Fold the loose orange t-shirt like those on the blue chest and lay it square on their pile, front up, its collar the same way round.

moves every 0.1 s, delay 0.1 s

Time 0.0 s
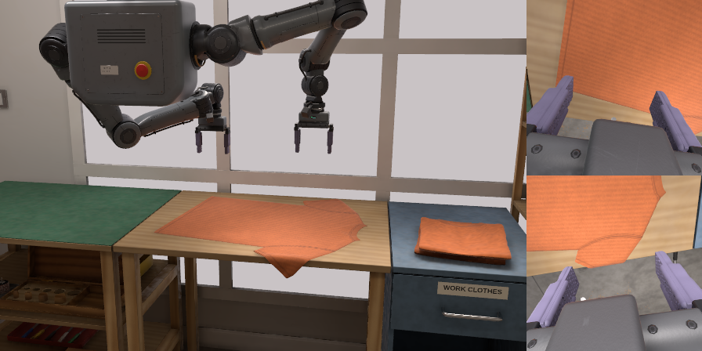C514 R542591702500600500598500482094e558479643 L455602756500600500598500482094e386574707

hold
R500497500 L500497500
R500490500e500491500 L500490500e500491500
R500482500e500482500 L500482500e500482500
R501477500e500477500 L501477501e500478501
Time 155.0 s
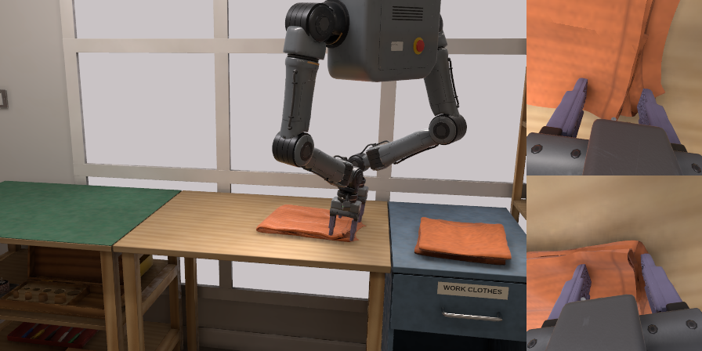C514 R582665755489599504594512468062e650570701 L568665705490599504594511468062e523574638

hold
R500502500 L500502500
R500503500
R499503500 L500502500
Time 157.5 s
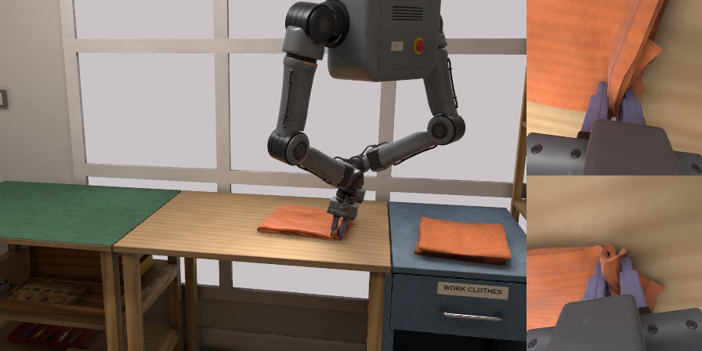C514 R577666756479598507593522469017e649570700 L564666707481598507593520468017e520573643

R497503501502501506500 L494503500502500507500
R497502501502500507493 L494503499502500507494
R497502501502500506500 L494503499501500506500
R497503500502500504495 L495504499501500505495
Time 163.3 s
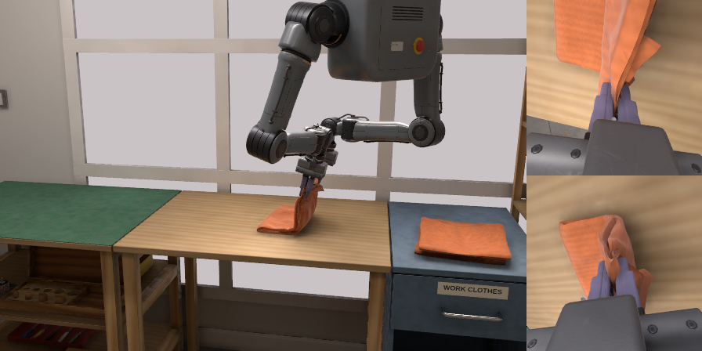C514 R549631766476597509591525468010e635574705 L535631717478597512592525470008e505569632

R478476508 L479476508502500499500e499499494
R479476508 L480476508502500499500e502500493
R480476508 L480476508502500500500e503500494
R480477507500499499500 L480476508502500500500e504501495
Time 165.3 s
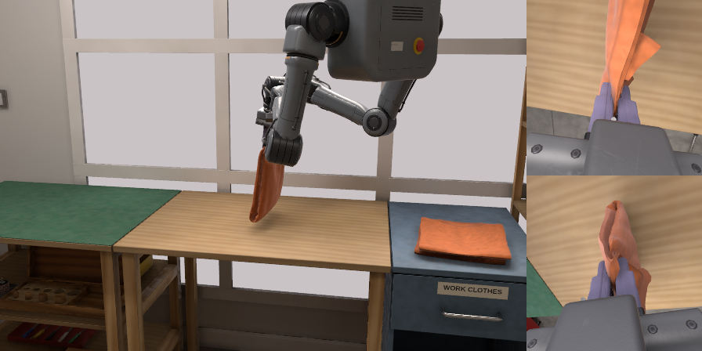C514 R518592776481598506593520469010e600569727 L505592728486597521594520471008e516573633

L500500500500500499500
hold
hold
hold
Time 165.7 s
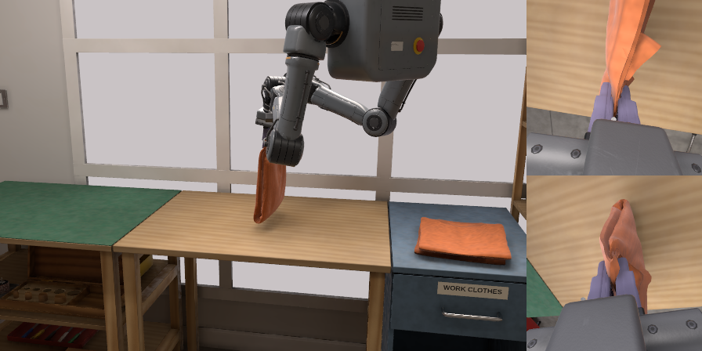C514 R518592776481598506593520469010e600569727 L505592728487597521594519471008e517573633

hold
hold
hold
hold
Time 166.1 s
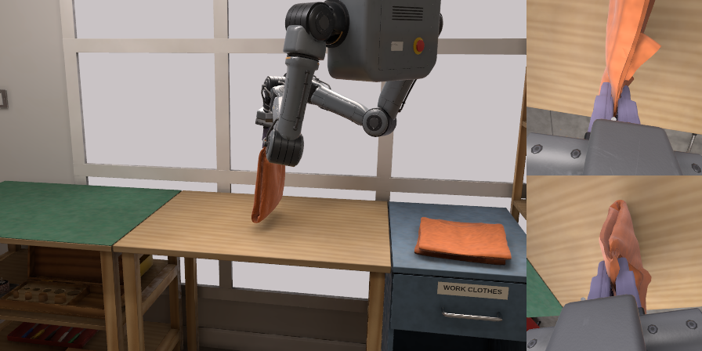C514 R518592776481598506593520469010e600569727 L505592728487597521594519471008e517573633

hold
hold
hold
hold
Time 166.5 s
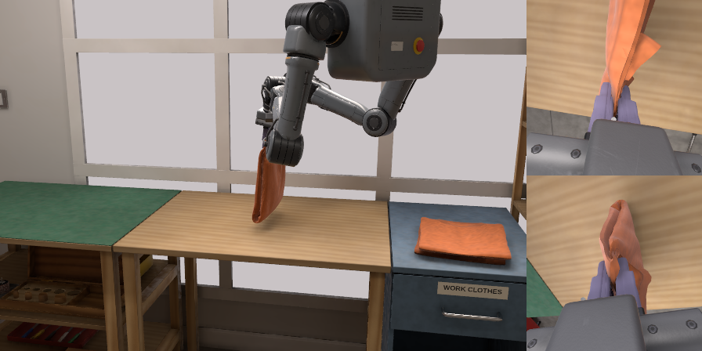C514 R518592776481598506593520469010e600569727 L505592728487597521594519471008e517573633

hold
hold
hold
hold
hold
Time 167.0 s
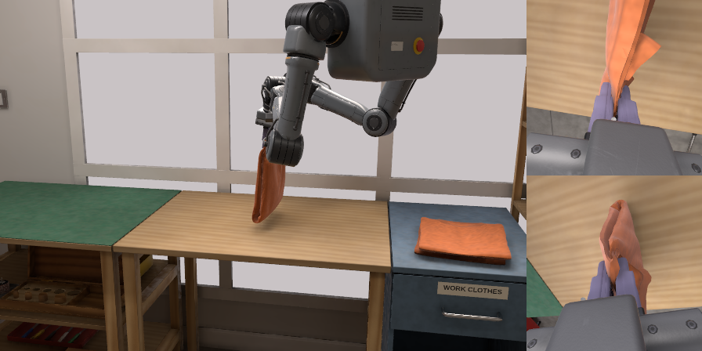C514 R518592776481598506593520469010e600569727 L505592728487597521594519471008e517573633

hold
R500496500e498496499 L500496500e499496499
R500489500e498489499 L500489500e499489499
R500482500e500482500 L500482500e499482499
R500481501e500480501 L500481500e500480499
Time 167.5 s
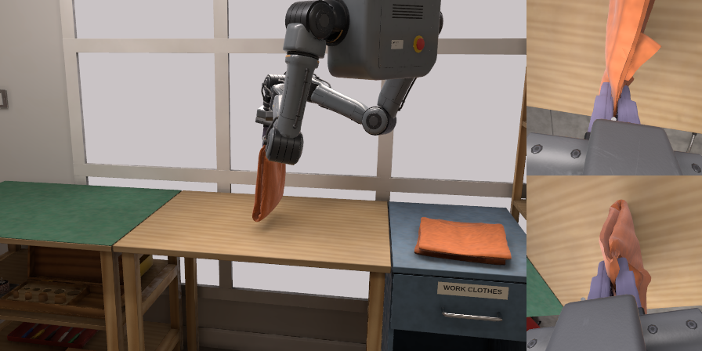C514 R518589776481598506593520469010e600567726 L505589728487597521594519471008e517571633

R500485501e500484500 L500485500e501484499
R500493500 Le501493499
hold
hold
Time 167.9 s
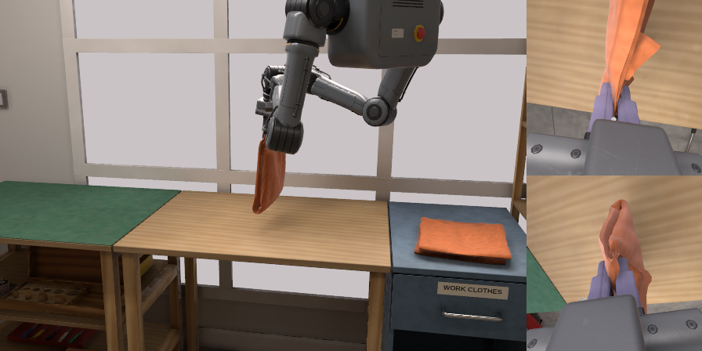C514 R518583776481598507593520469010e600560726 L505583728487597521594519471008e517564633

hold
hold
L500499500
hold
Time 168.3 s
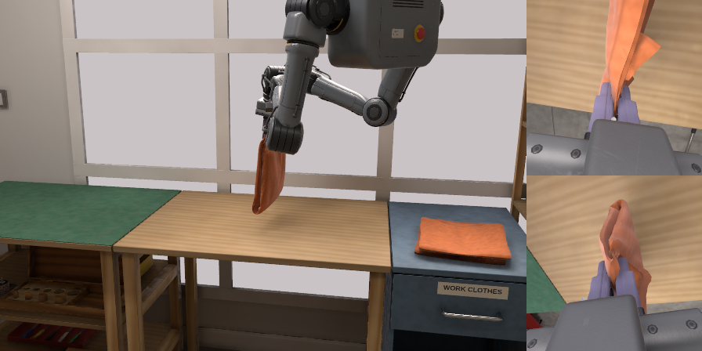C514 R518583776481598506593520469010e600560726 L505583728487597521594519471008e517564633

hold
Re503500505
hold
Re505501508
hold
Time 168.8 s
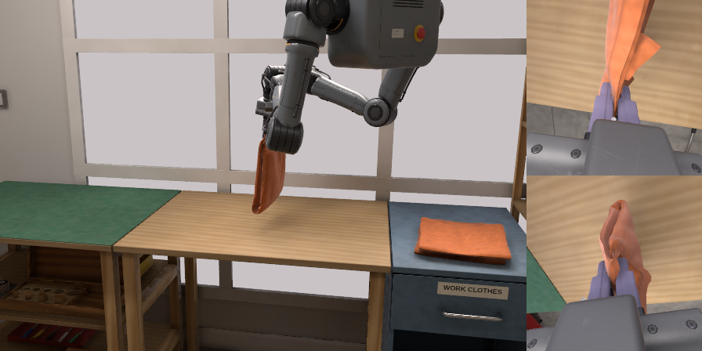C514 R518583776481598506593520469010e601560727 L505583728487597521594519471008e517564633

hold
hold
hold
B499500498
B497500494
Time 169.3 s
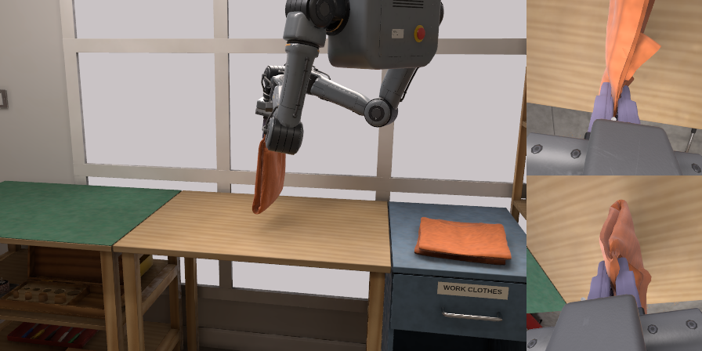C514 R518583776481598506593520469010e602561729 L505583728487597521594519471008e517564633

B494500487
B491501480
B487501474
B484501467
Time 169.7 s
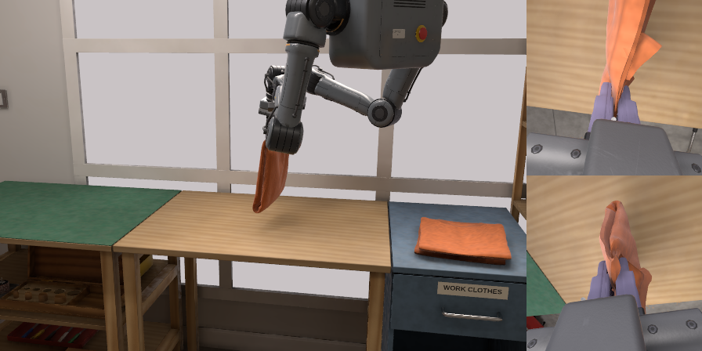C514 R524583777481598507592520465010e605561727 L508583729488597522593519468008e517564634

B482501461
B479502455
B476502449
B474502444
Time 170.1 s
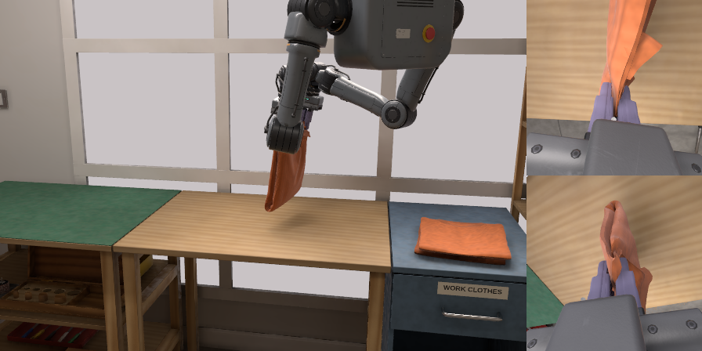C514 R541583777482598509587520455010e616561717 L520583731490597523588519457008e517564636

B472503440
B469503435
B467503431
R501500500500501499500 B466504427
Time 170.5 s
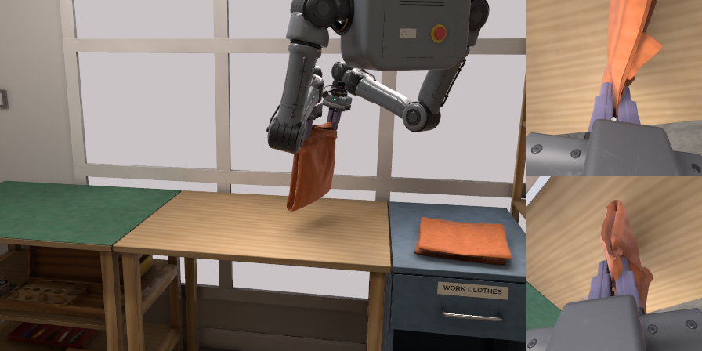C514 R569583773484598512577520440010e631561700 L539583732495597524579519442008e519564638

R500500500 B465504424
B464504422
B463504420
B462504419
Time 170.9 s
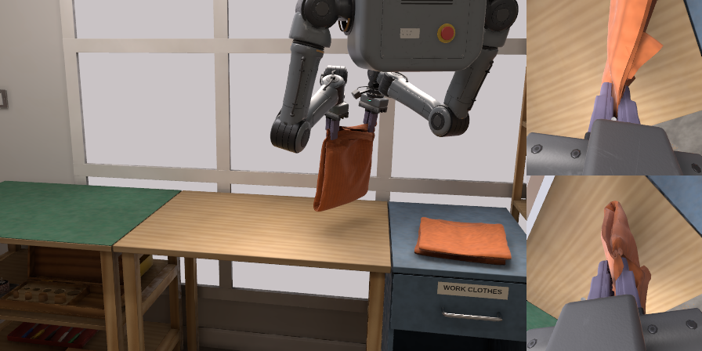C514 R601583761488598515561519423009e646561676 L563583727501597525563519425008e522564642

B461505418
B461505417
B462504418
B463504419
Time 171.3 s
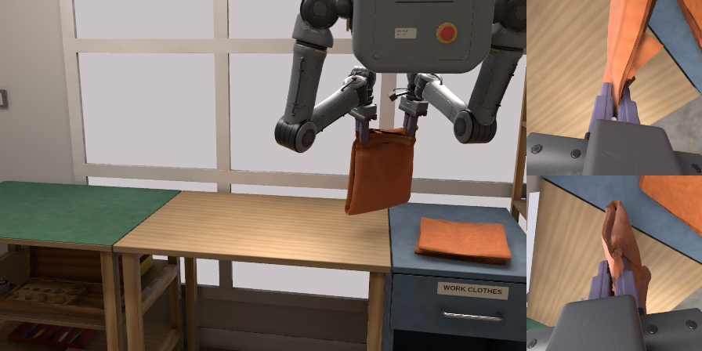C514 R632583739493598518539519410009e654561646 L587583716507597524542519411008e525564644

B463504420
B463504422
B464504425
B466504428
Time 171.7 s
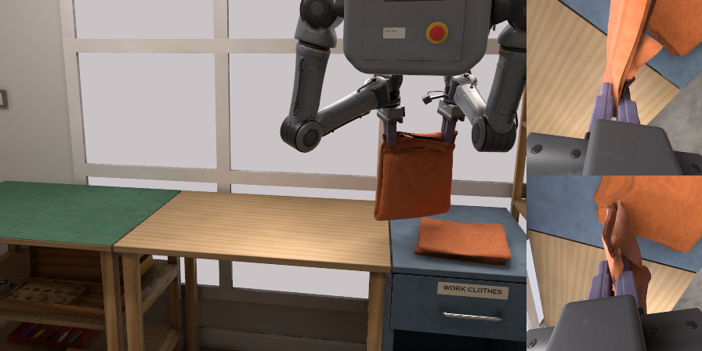C514 R657583711497598519516519403009e654561616 L607583700512597521519519404008e529564646

B468504431
B470503435
B472502440
B474502444
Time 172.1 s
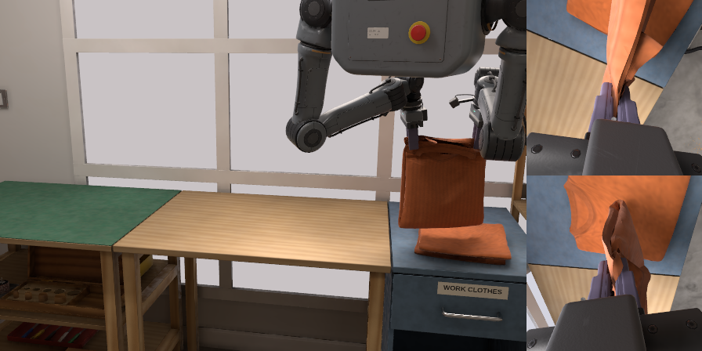C514 R671583683501598519495519402009e649561590 L621583683517597518498519402008e533564646

B477502449
B479502455
B482502462
B485501468
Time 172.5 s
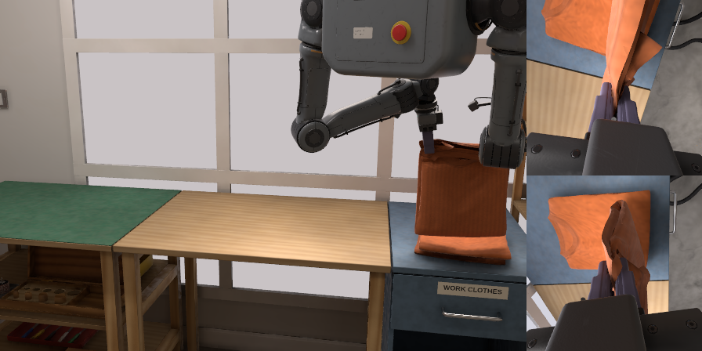C514 R678583660505598519479519404009e641561572 L629583668520597515482519403008e536564646

B488501474
B491500480
B494500487
hold
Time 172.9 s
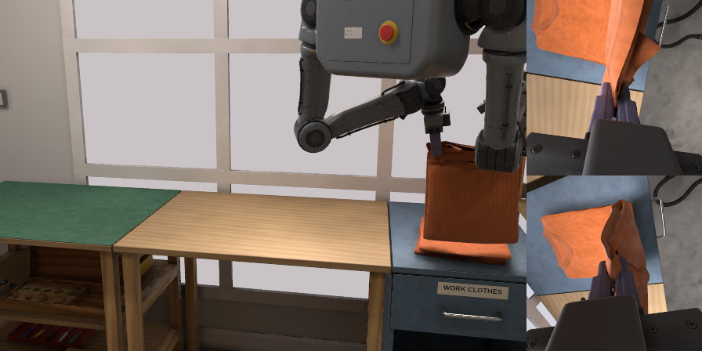C514 R680583648506598518471519406009e636561563 L631583660521597514474519405008e537564646

hold
hold
hold
hold
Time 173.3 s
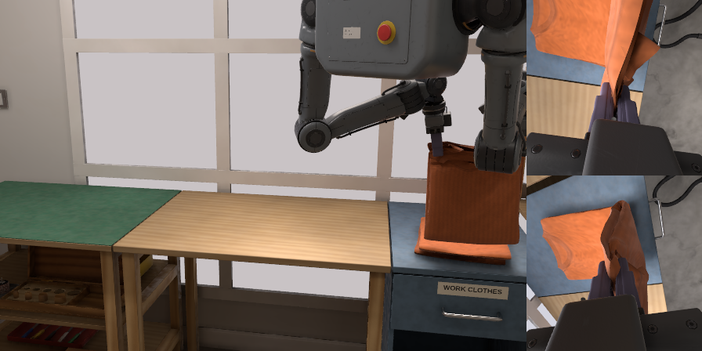C514 R681583647506598518470519406009e635561562 L632583659521597513473519405008e537564645

hold
hold
hold
hold
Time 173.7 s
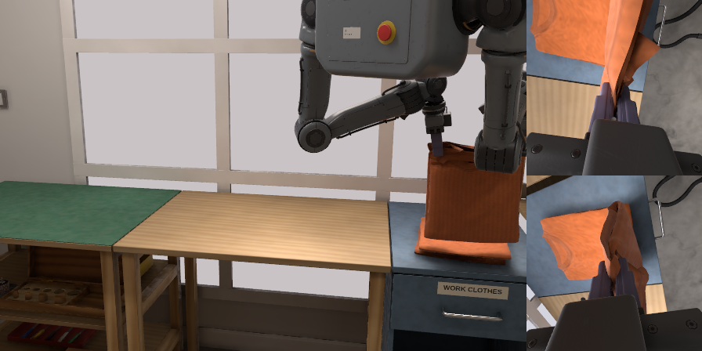C514 R681583647506598518470519406009e635561562 L632583659521597513473519405008e537564645

hold
hold
hold
hold
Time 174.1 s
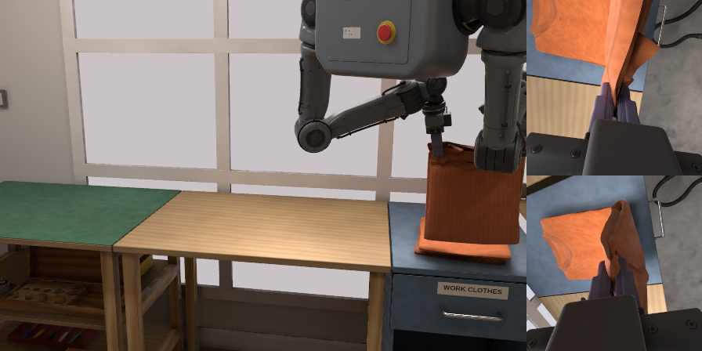C514 R681583646506598518470519406009e635561562 L632583659521597513473519405008e537564645

hold
hold
hold
hold
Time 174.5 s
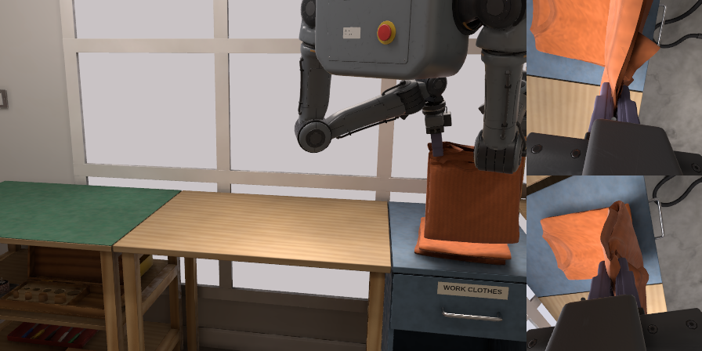C514 R681583646506598518470519406009e635561562 L632583659521597513473519405008e537564645

hold
hold
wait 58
R500502501 L500501501
R500504502 L500503502
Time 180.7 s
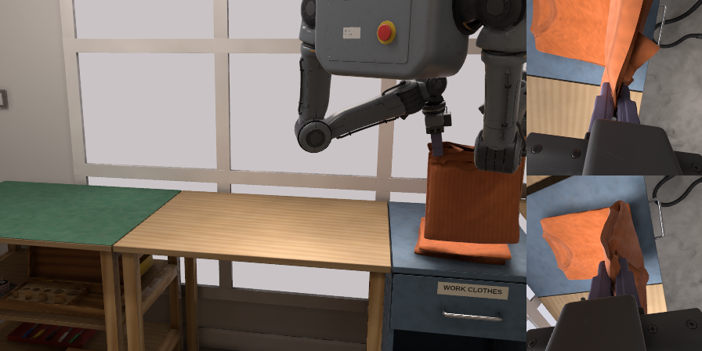C514 R681583646506598518470519406009e635561562 L632583659521597513473519405008e537564645

R500508503499500500500 L501507504499500501500
R501511504499499501500 L501509506
R502514506498499501500 L502511508499499501500
R502515509 L502513510499499501500
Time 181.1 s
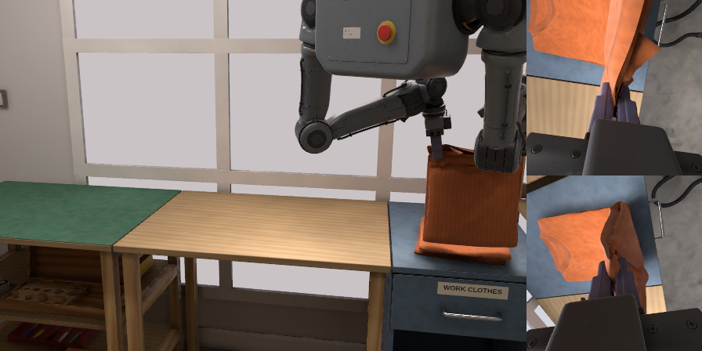C514 R681587648506598517471518406009e635560563 L632586661520597512473518405008e538565644

R502515510499499500500 L502513512499500501500
R502513511499499501500 L502512513499500501500
R503511514 L503511515
R505510516 L505510517500500501500
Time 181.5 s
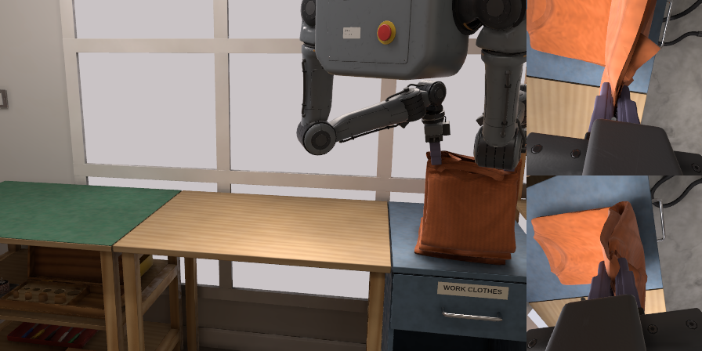C514 R681593652504599515473515405009e637559566 L633592666518598511474515405008e540565640

R506510516 L506509517501500502500
R506509516 L506509517501500502500
R505509516 L505510517
R504511514499501500500 L504511515500501501500
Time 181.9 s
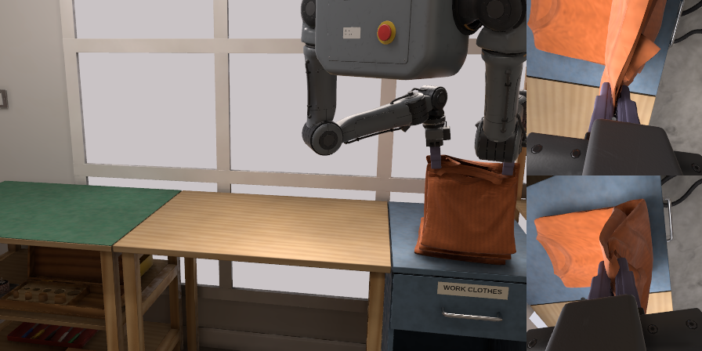C514 R684598659504599515473515405009e639556572 L635596674516598511474515404008e544565640

R504512513 L504511514500501502500
R504512514 L504512514500500502500
R504513513499500500500 L504513514500500502500
R504513512 L504513513500500502500
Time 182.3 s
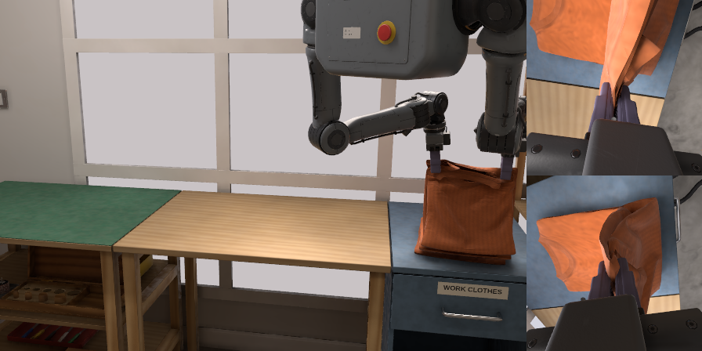C514 R685603666504599514472514405009e641552578 L637602680514599511474514404008e549565639

R504513512 L504513513500500502500
R503513511 L503513511500501502500
R503512509499500500500 L502512509
R503510508 L502510508500500501500
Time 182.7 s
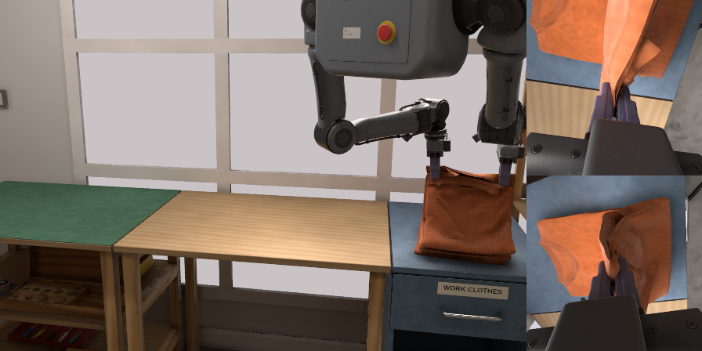C514 R687609671504599513473513405009e644548583 L639608686510599510473513404008e553565640

R502507506 L502508506
R501504503 L501505503
L500502501
hold
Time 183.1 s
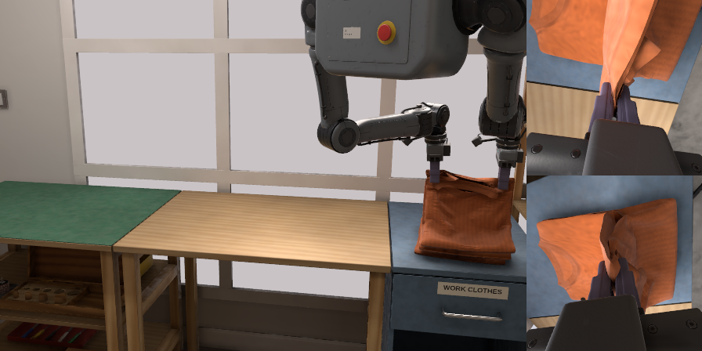C514 R688613673504599512473512405009e645545587 L639611688509599510473512404008e555564641

hold
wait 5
L500500500500501501500
hold
hold
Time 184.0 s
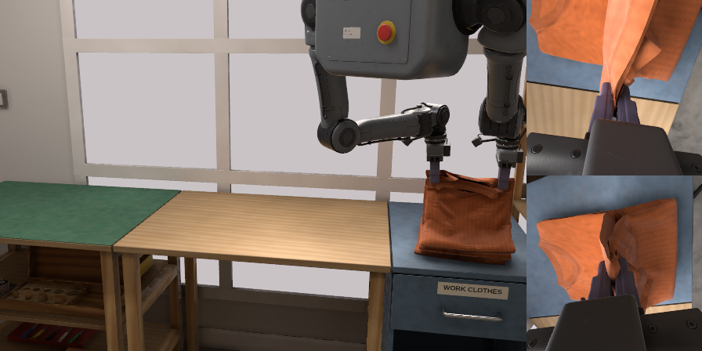C514 R688613673504599512473512405009e645545587 L639611688509599510473512405008e555564641

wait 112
L500500499
R500500499 B501501500
R500501498 L499500498 B502501500
R500500498 L499499498500500500500 B502502500
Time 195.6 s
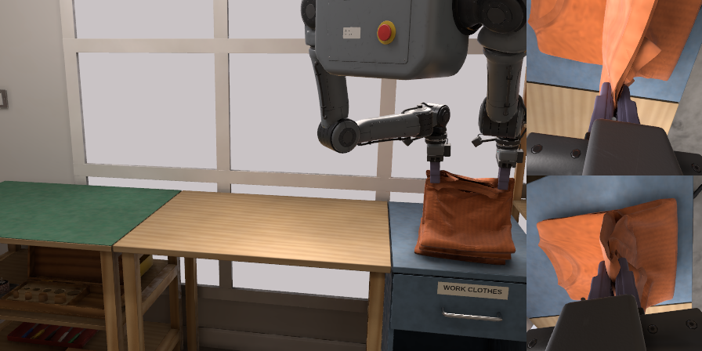C514 R688613673504599512473512405009e645545587 L639612688509599510473512405008e555564641

R500500496 L499500496 B502502500
R498500496 L499500496 B503502500
R498500495 L499500496 B504503500
R500499495 L499500495 B504504500
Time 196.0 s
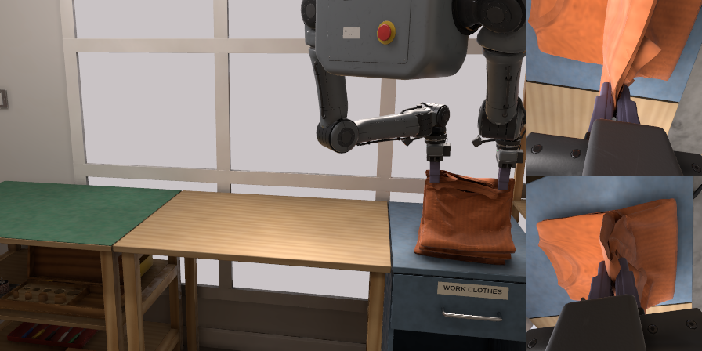C514 R687613673504599512473512405009e645546587 L639611688509599510473512404008e554565642

R499500495 L498500495 B505504500
R499501493 L498500493 B505504500
R499500492 L499499493 B506504500
R498500492 L498500492 B506505500
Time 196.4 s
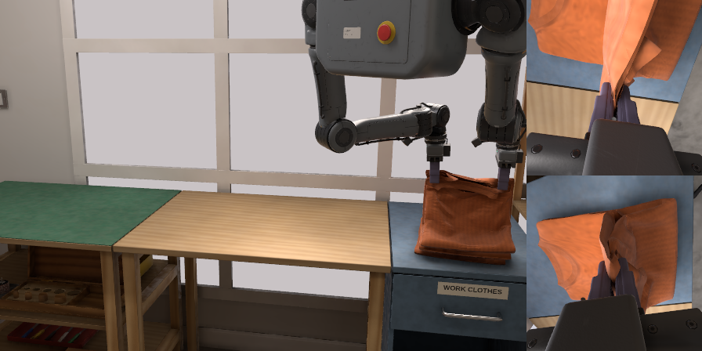C514 R688613673504599512473512405009e645548587 L639611688509599510473512404008e553565644

R499500492 L499500492 B507505500
R498500491 L498500492 B507506500
R498500491 L498500491 B507506500
R497500490 L497500490 B508506500
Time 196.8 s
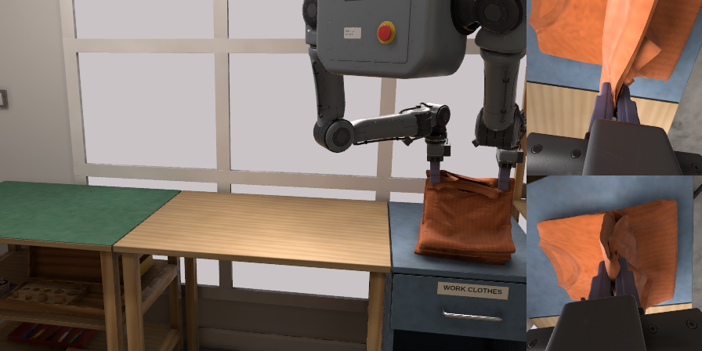C514 R688613673504599512473512405009e644551587 L640611688509599510473512404008e552565647

R498500489 L498500489 B509507500
R499500489 L499499489 B509507500
R497500489 L497500489 B509508500
R498500487 L497500488 B510508500
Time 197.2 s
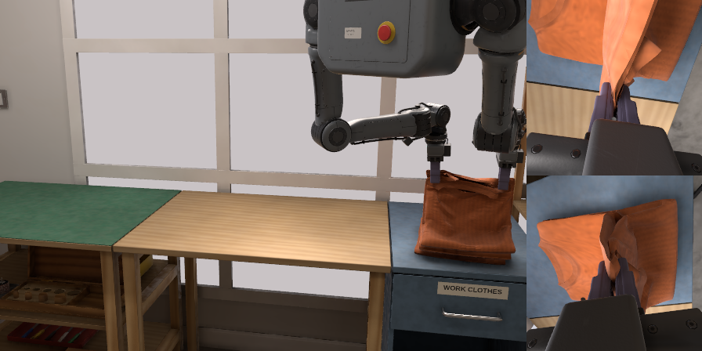C514 R688613673504599512473512405009e643554587 L640611688509599510473512404008e551565651

R498500487 L497500487 B510508500
R498500487 L498499487 B510508500
R497500487 L497500486 B511508500
R497500487 L497500487 B511509500
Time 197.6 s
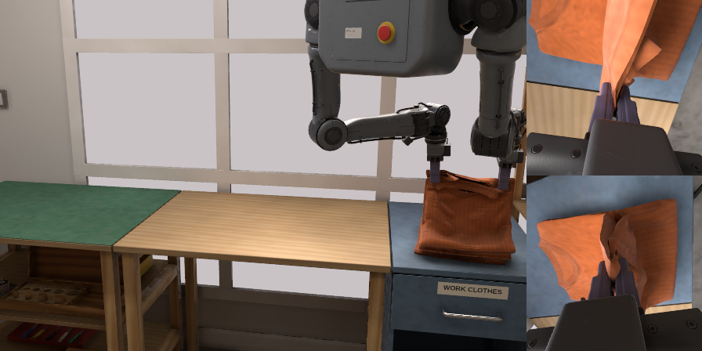C514 R688613673504599512473512405009e642557587 L639611688509599510473512404008e549566657

R498500486 L498500486 B511509500
R497500485 L496500485 B512510500
R497500484 L496500485 B512510500
R497500485 L497500486 B512510500
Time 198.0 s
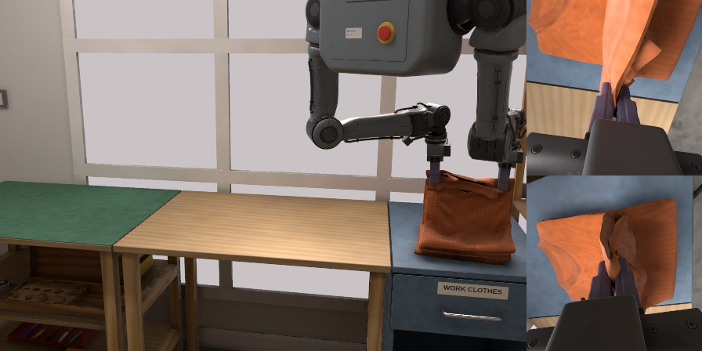C514 R688613673504599512473512405009e641560588 L639611688509599510473512404008e547566663

R497501484 L497500484 B512510500
R497500484 L497500484 B513510500
R497499485 L496500484 B513510500
R497500484 L496500484 B513510500
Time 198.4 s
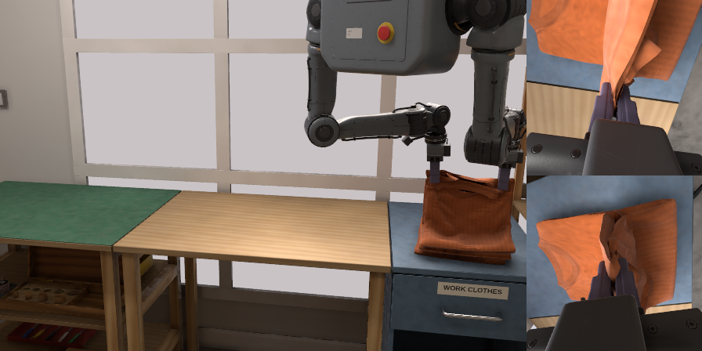C514 R688613673504599512473512405009e639562589 L639611688509599510473512404008e546565671

R496501483 L497500484 B513510500
R496500483 L497500483 B513511500
R497500484 L497499483 B513511500
R497500484 L496500484 B513511500
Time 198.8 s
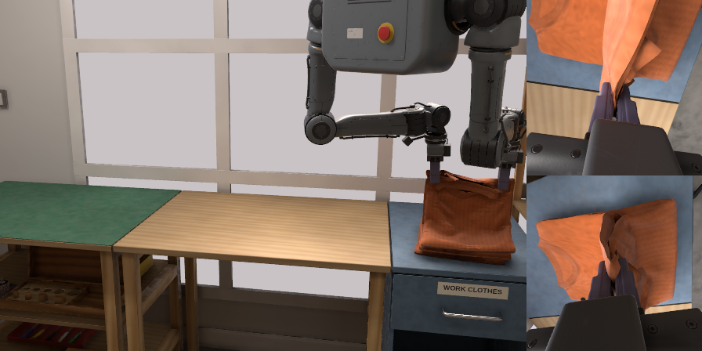C514 R688613673504599512473512405009e637564590 L640611688509599510473512404008e545565680

R497500483 L497500484 B514510500
R497500483 L497500483 B514510500
R497500483 L497500483 B513511500
R496500483 L496500483 B513511500
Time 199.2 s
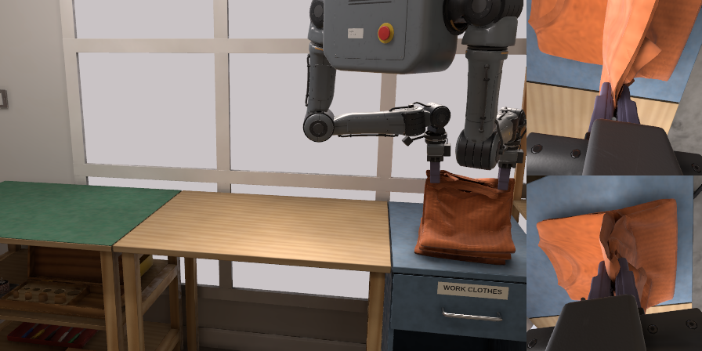C514 R688613673504599512473512405009e635565592 L640611688509599510473512404008e546565689

R496500484 L496499484 B513511500
R498500484 L497499484 B513511500
R496500483 L496500484 B513510500
R496500483 L496500483 B513510500
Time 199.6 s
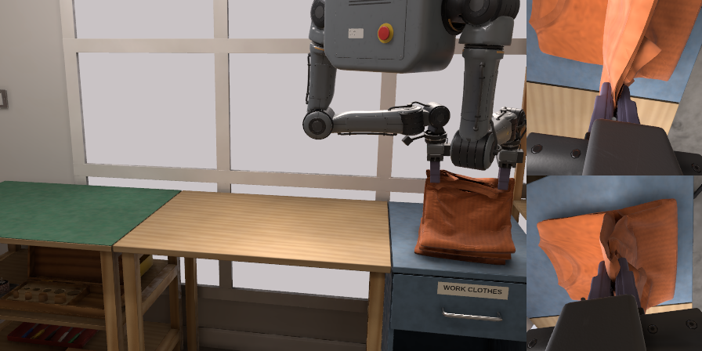C514 R688613673504599512473512405009e632566594 L639611688509599510473512404008e547564699

R498500483 L497500483 B513510500
R497500485 L497500485e504499505 B513511500
R496500485 L496500485e504499505 B513510500
R497500485 L496500485e504500504 B513510500
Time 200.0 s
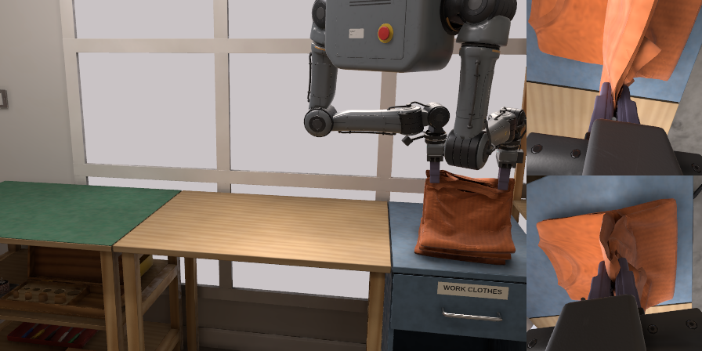C514 R687613673504599512473512405009e629566596 L639611688509599510473512404008e549564708

R498500484 L497500484 B512510500
R497500485 L497499485 B512510500
R496500485 L497500485 B511509500
R498500486 L498500486 B511509500
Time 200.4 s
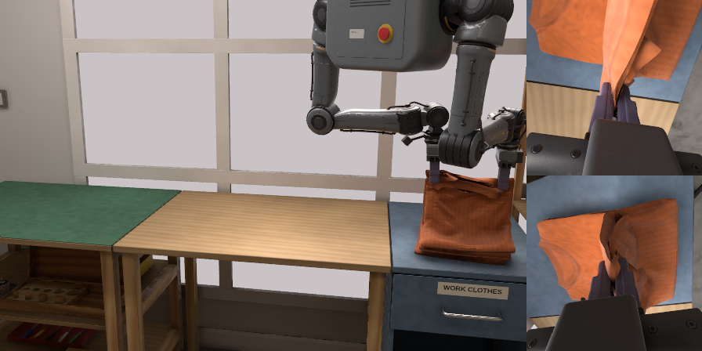C514 R687613674504599512473512405009e626566599 L639611689509599510473512404008e552564717

R497500486 L497500486 B511509500
R497500487 L497499487 B511508500
R498500487 L497500487 B510508500
R498500487 L498500487 B510508500
